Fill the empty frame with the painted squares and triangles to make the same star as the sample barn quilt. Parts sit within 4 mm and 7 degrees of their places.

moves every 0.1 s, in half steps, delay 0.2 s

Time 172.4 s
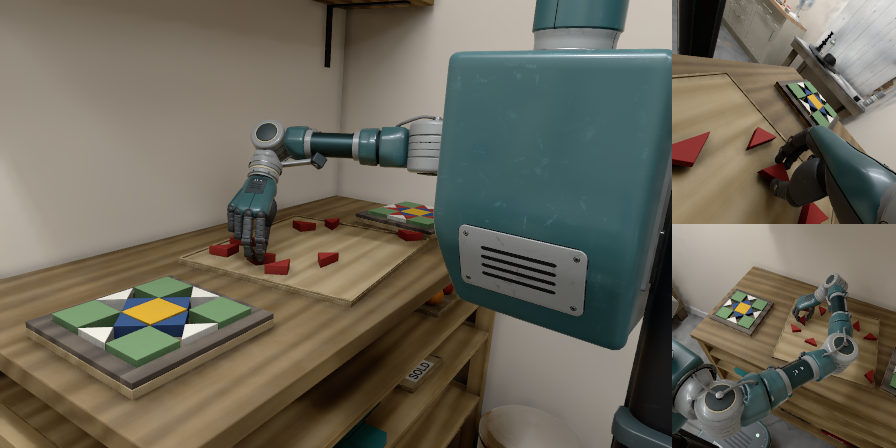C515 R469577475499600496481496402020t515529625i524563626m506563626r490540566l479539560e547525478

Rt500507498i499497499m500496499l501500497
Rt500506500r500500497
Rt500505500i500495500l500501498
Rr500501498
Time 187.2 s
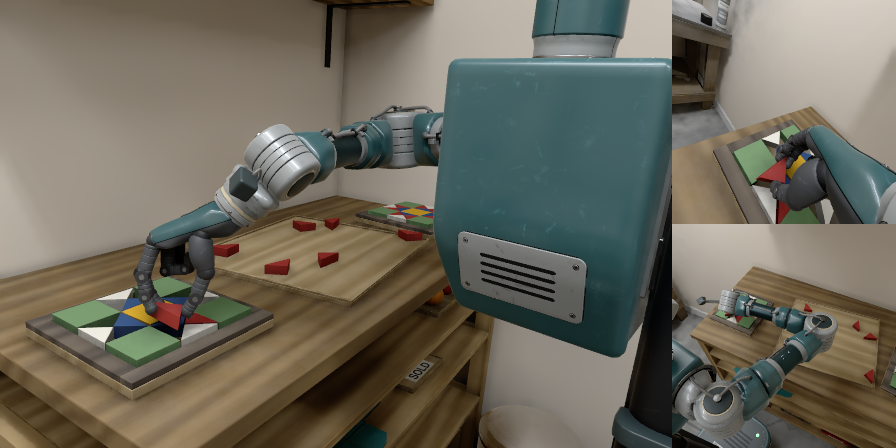C515 R453569396487598486401489510025t515526624i525567626m506565625r490541561l478541555e530521469

hold
R502506496498502500500
R504514494
R502516494498502500500
R502514496
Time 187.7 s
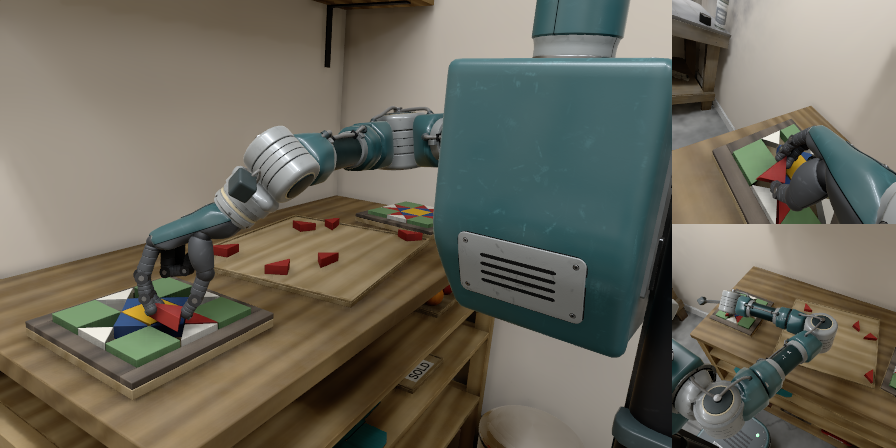C515 R453570395487598485401489511025t515526624i525567626m506565625r490541561l478541555e530522469

R502508502
R504504504502498500500
R502502500506498496500
R498504494512500491500
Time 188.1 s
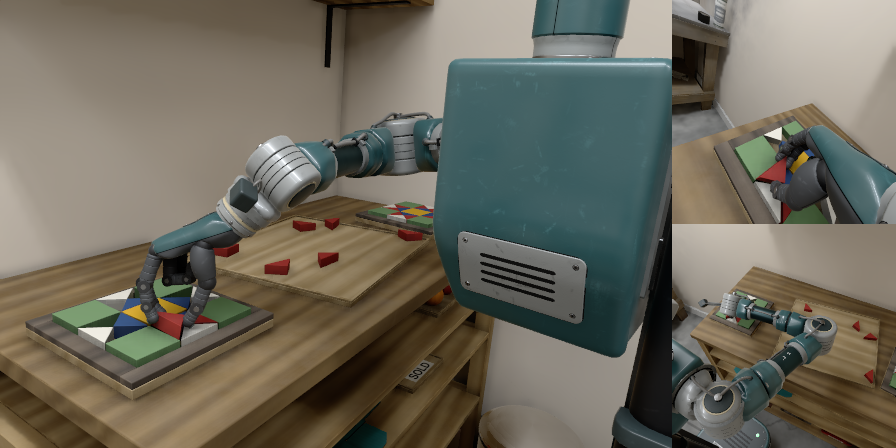C515 R454573396487598485401489511025t515526624i525567626m506565625r490541561l478541555e530524469

R494502492519500487500
R495500490521500487500
R498500492514500491500
hold
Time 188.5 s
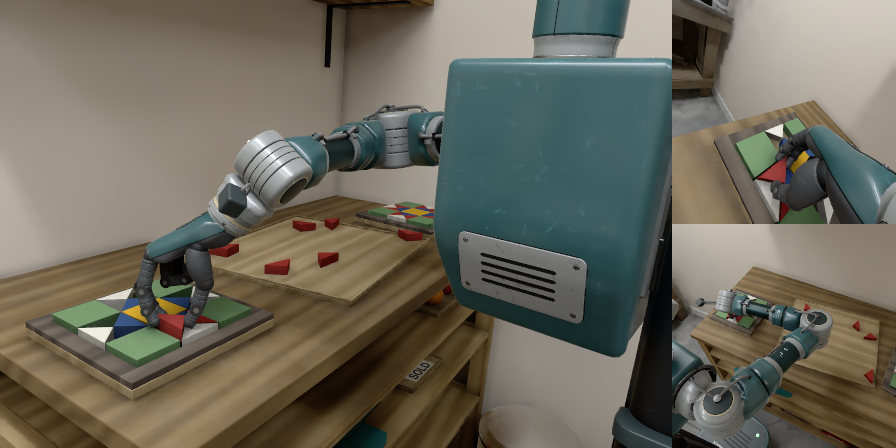C515 R453573395496600497401496510025t514527624i525567626m506565625r490541561l478541555e524519465

hold
hold
hold
Rt501505499i499497499m500499499
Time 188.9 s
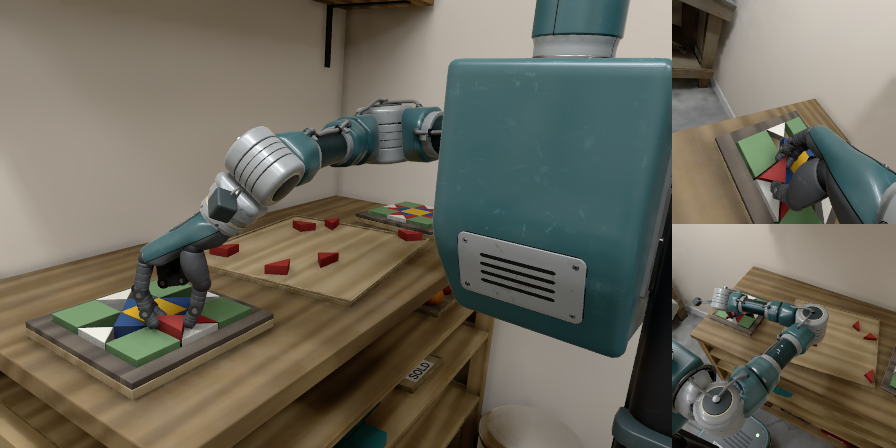C515 R454573395498600499400498510025t514527624i525567626m506565625r490541561l478541555e523519464

R500500498t501499500i499502500m500504500r500500502l501500501
Rt501492500i500508499m500510500r500499503l501498503
Rt500490500i500509499m501511500
Rt500491500i499508499m501510500r500500502l500499503
Ri499504500m500504500r500500502
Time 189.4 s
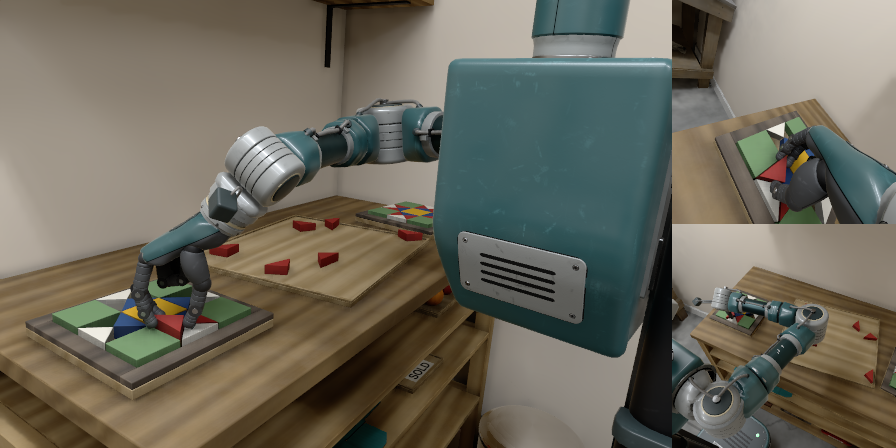C515 R453573395497600499400498510030t515525624i525571626m506569625r490540563l479540557e523519464

Ri499501500m500501500
hold
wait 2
R500480498t500503500m500499500
R500462498t500505500i500498500m500498500r500501498l500500498e500474502
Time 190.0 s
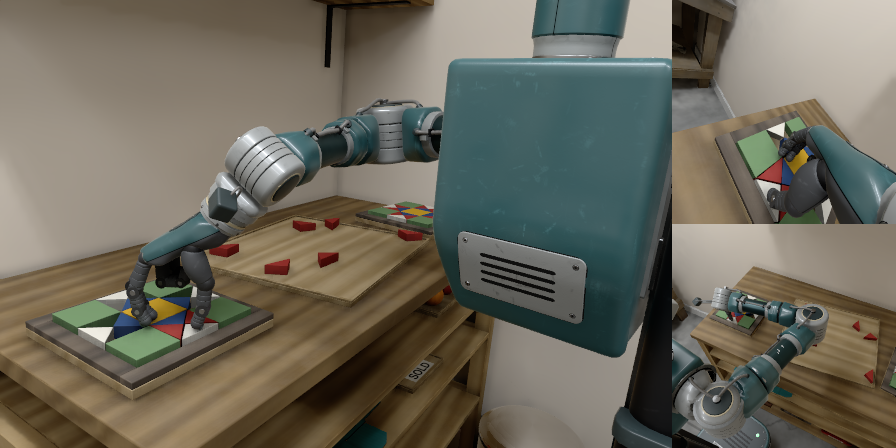C515 R453573395497600499400498510047t515516624i523578625m506578625r490540566l479539559e523519464

R500452506t500502500i500499500m500499500r500501500l501500500e506464508
R501454520t500499500r500500501l500500501
R499460550
R498466578500502500500
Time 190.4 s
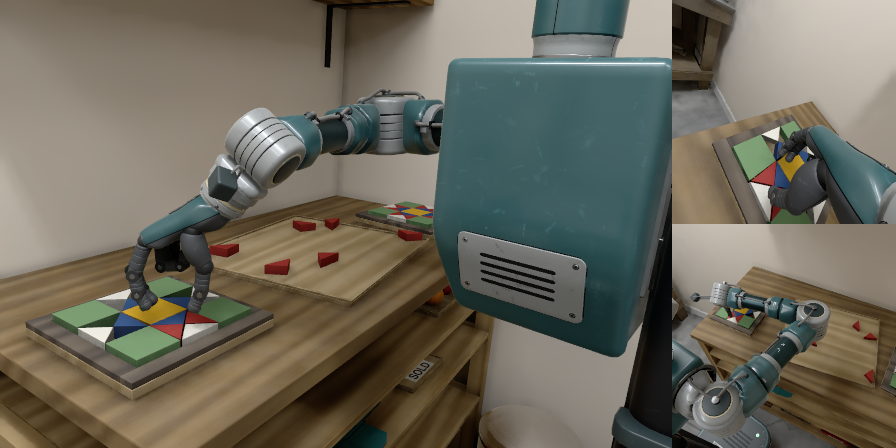C515 R453567396497600499401497510042t515519624i523577625m506576625r490541565l479539558e523514464

R497476602
R496484616502502500500e572492546
R496492622
R496498620
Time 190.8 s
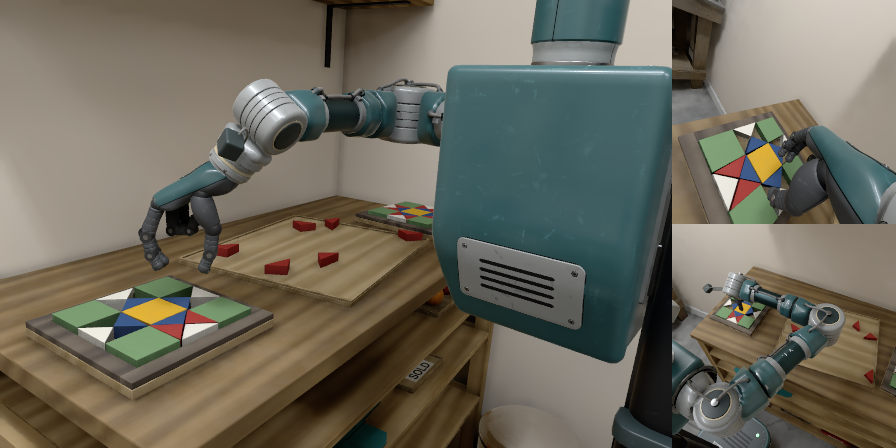C515 R453559415497600499401497511044t515518624i523577625m506576625r490540566l478539560e538510475

R496504620500502500500
R496504620
R496510620502502500500
R496514618e535506512
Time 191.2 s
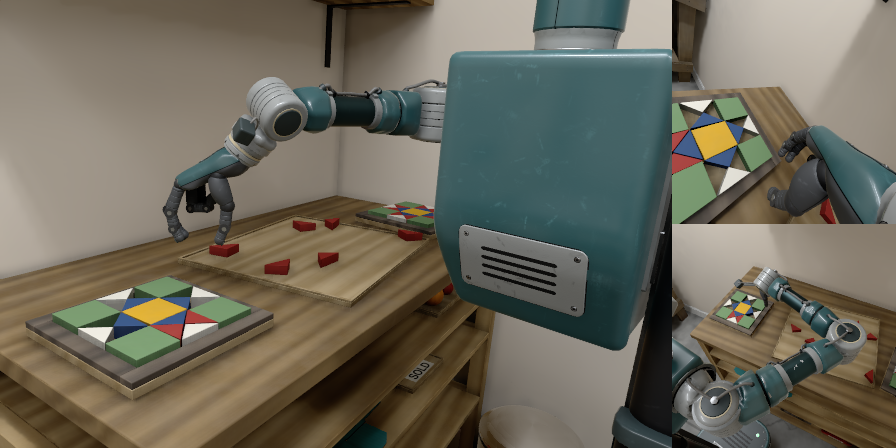C515 R452558439497600499401497512044t515517624i523577625m506576625r490540566l478539560e549511480

R496522616502502500500e528506509
R496528612
R497534594
R496536572
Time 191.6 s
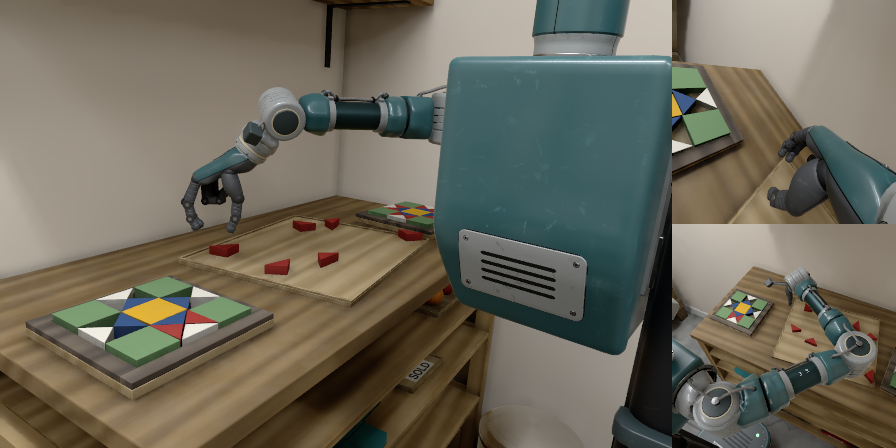C515 R451562465497600500401497513044t515517624i523577625m506576625r490540566l478539560e557512482

R498534544502502500500
R499528522
R502518506
hold
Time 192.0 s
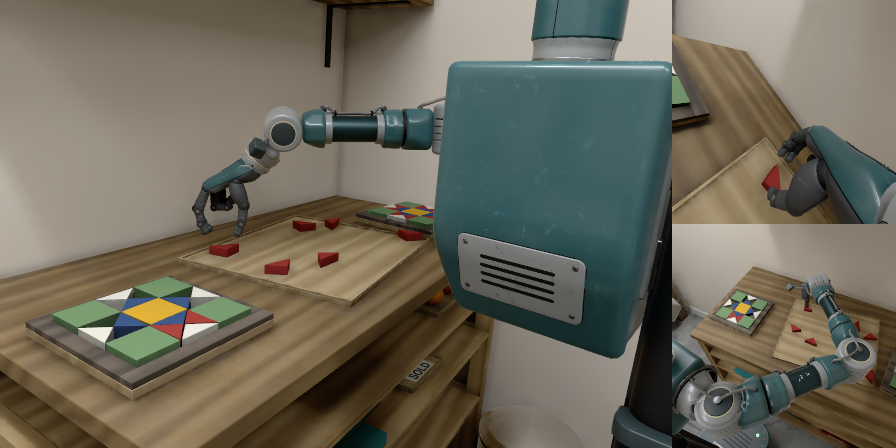C515 R451569483497600500401497514044t515517624i523577625m506576625r490540566l478539560e558517483

hold
hold
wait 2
R500496496
hold
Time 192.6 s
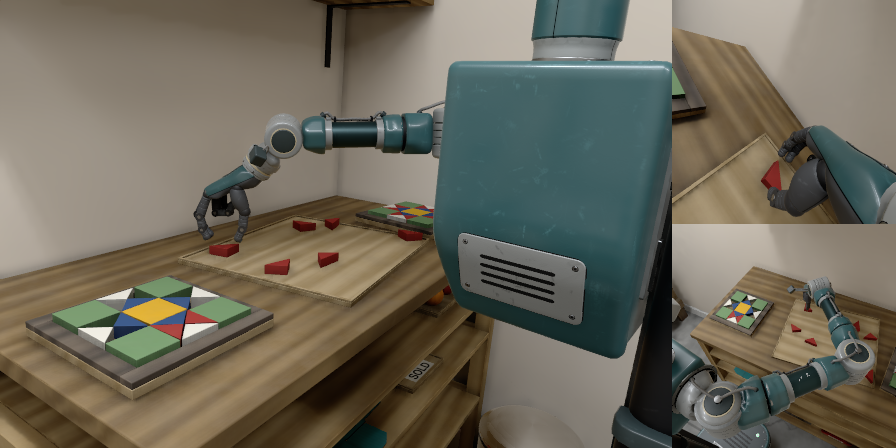C515 R451572484497600501401497514044t515517624i523577625m506576625r490540566l478539560e558518483

hold
hold
R500508498
R500518498
R500522498500498502500
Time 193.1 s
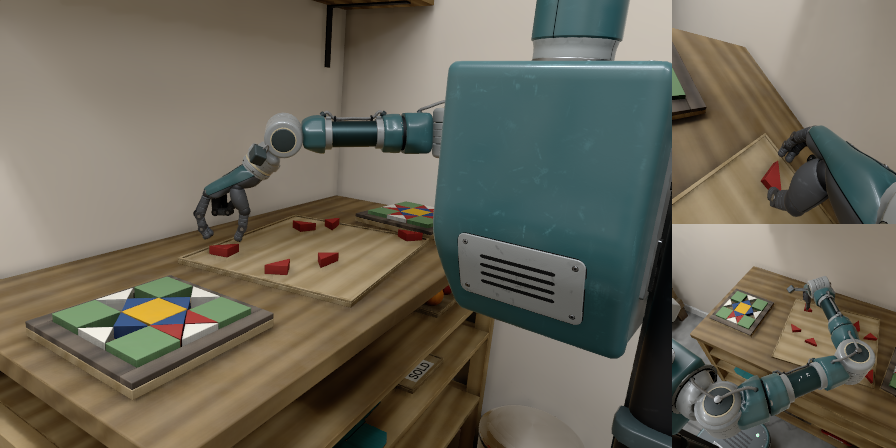C515 R451572484497600501401497514044t515517624i523577625m506576625r490540566l478539560e558518483

R500518496
R500514496500500500500
R500510496
R500506498
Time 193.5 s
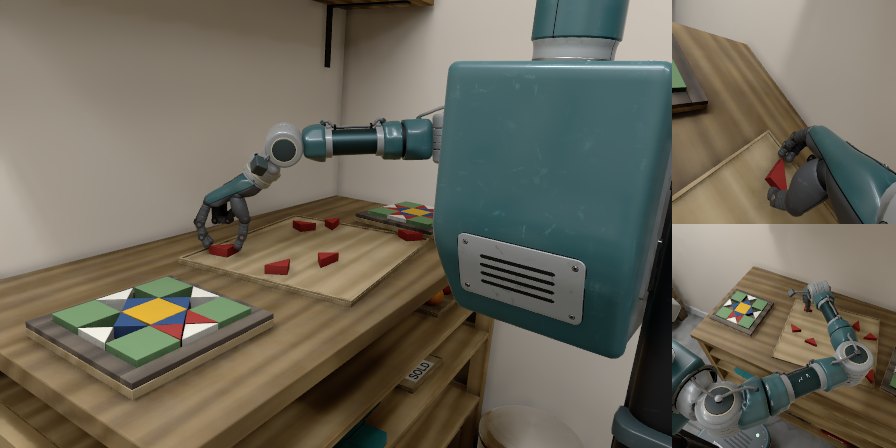C515 R451576484496600501401496513044t515517624i523577625m506576625r490540566l478539560e559520482

hold
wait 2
Rt500505500i500495500m500495500
Rt500511500i500490500m500489500
Rt500512500i500489500m500488500
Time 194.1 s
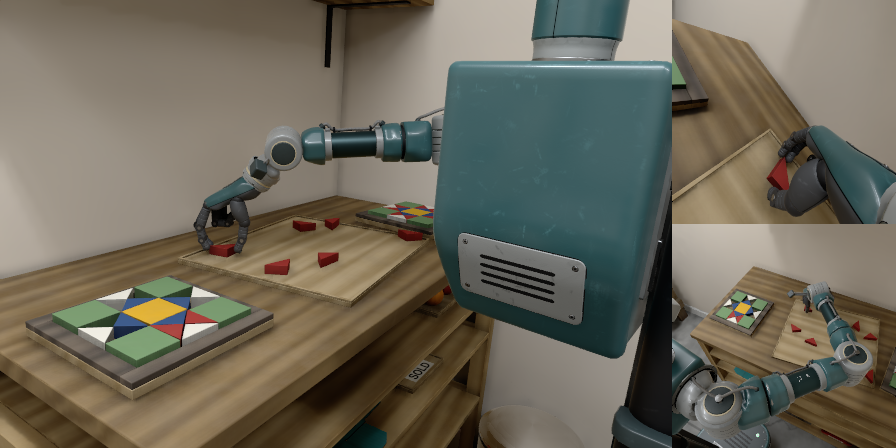C515 R451577484496600501401496513044t515518624i523577625m506576625r490540566l478539560e558521482

Rt500511500i500489500m500489500
Rt500501499i500501500m500500499r500500499l501500499
Rt500502499r500500497l501500497
R500494496
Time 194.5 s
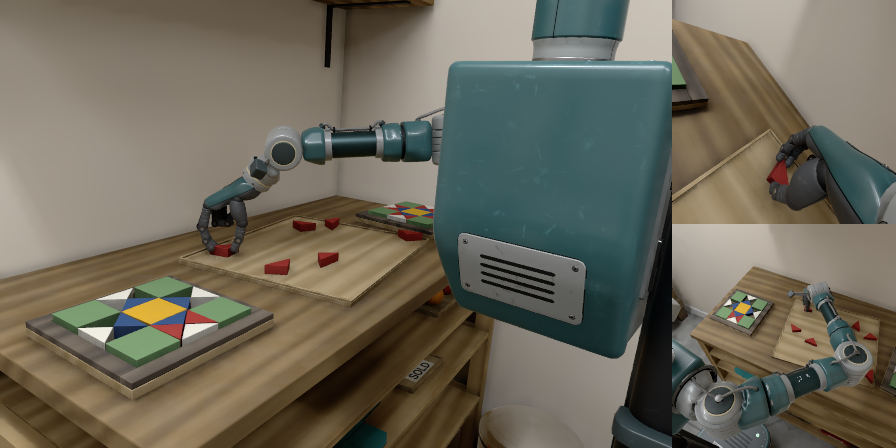C515 R451577484496600501401496513027t515525625i524566626m506567626r490540566l478539560e558521482

R500480496t500506499i499498500m500496499r500500497l500500497
R498464492t500505499m500495499r500501498l500501498
R497456482500498500500r500501498e496476500
R492456460502494500500l500501499e494472500
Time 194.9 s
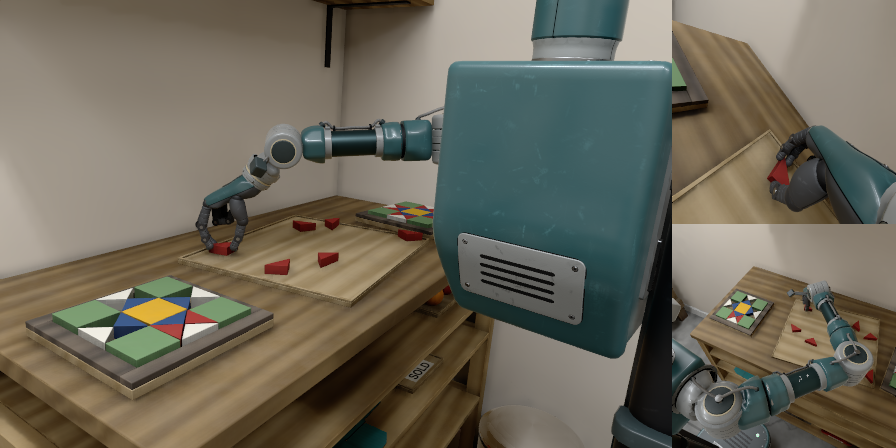C515 R451576484497600501401497513028t515526624i524569625m506569625r490540563l479539557e558520482

R486460431504488502500
R481468405504484502500
R478470387506482502500
R476480379506480502500
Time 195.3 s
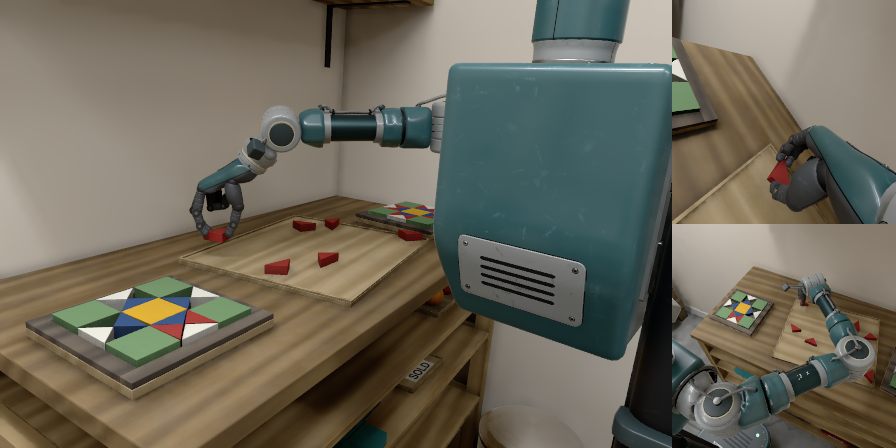C515 R448566473495600502400495507027t515525624i524568626m506568625r490541561l478540555e555515482

R474482377506478504500
R474486377506478504500e447490479
R476492375506480504500e441490475
R476496375504480504500e439496471
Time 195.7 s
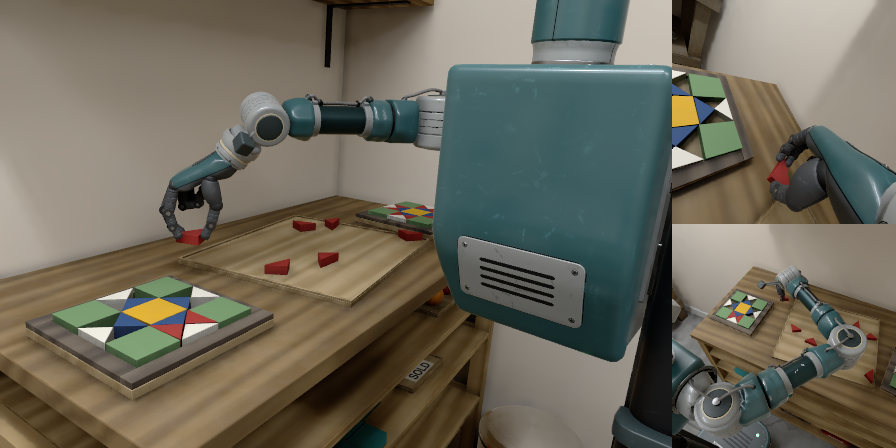C515 R443562448492600505401493491027t515525624i524568626m506568625r490541561l478540555e545513478

R474500377504478506500
R474506379504478506500
R476514377504480506500
R478518387504482504500
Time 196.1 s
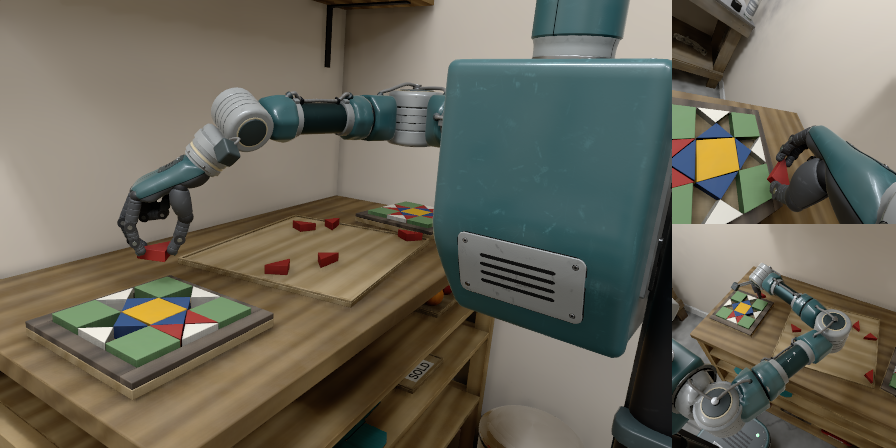C515 R438561424489599508403490477027t515525624i524568626m506568625r490541561l478540555e535512473

R483524407504484504500e448512455
R487526435502490504500
R494526460500494502500
R497520480500496502500
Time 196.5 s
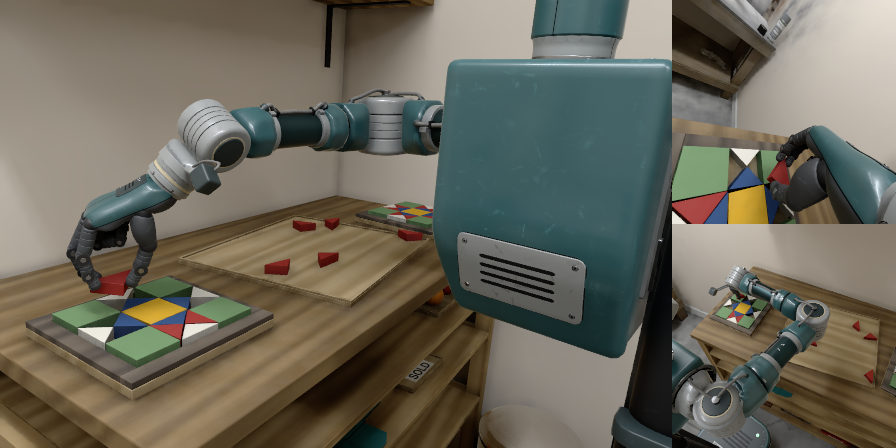C515 R432565401484598509407488464027t515525624i524568626m506568625r490541561l478540555e522515463

hold
hold
hold
hold
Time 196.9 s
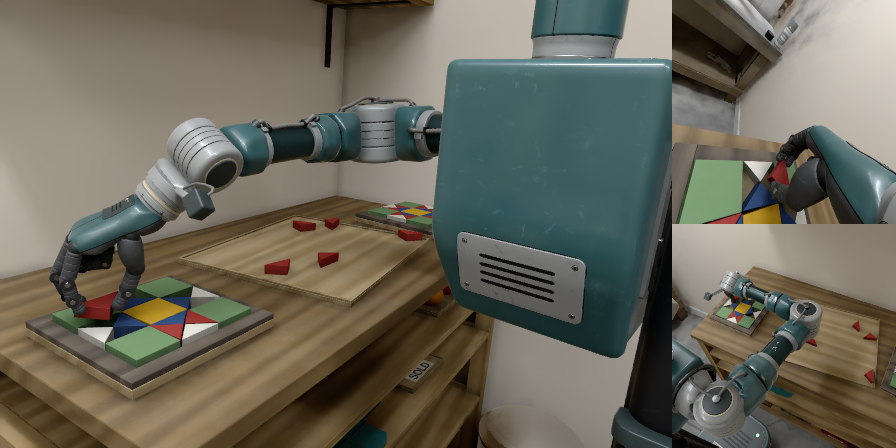C515 R431569396483598508409487461027t515525624i524568626m506568625r490541561l478540555e519518460

hold
R502500500
hold
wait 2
R500506496
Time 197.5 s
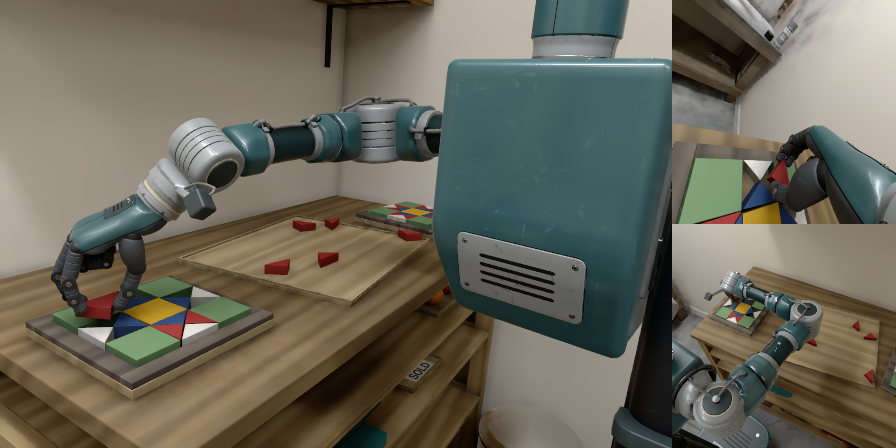C515 R431569396483598508409487461027t515525624i524568626m506568625r490541561l478540555e519518460

R500512496
R500514496
R502512496
R504508496
R506504496500498498500
